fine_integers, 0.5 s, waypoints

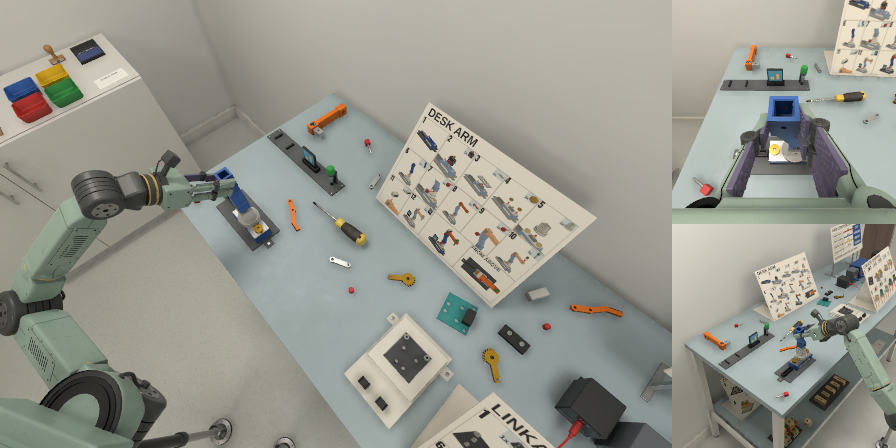R 718 28 197, 69 -45 -58, -54 -84 0, 32. Base. Camera 350 -394 795, 47 18 -86, 27 -96 -5
71848,2830,19665,24705,-7309,12818,3227,0,0,0

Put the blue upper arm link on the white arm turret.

71795,2821,18408,24703,-7308,12805,46,22,10,1
